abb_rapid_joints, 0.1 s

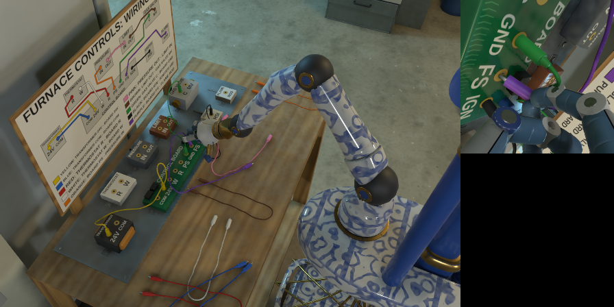R joints 23 42 16 111 -4 -24 -13, 684 -79 906, 80 -1 -60, 60 3 80, 12, tips 0 28 103, 5 -1 141, -8 -2 141. Torso joints 537. Base. Camera 127 798 2071, 26 -58 -77, -91 -42 1
MoveAbsJ [22.9,42.2,15.8,111.3,-3.6,-24.2,-13.4], vmax, fine, tool0;
g_MoveTo 11.7;
Set_thumb [0.0,28.4,102.8];
Set_index [4.8,-1.1,140.6];
Set_middle [-8.0,-2.3,141.2];
Set_torso [537.3];
Set_base [0.0,0.0,0.0];

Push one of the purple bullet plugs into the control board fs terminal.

MoveAbsJ [23.1,42.1,15.8,112.3,-3.7,-24.8,-13.4], vmax, fine, tool0;
g_MoveTo 16.9;
Set_thumb [0.0,28.4,102.7];
Set_index [-11.5,-6.0,128.8];
Set_middle [7.1,-3.9,132.3];
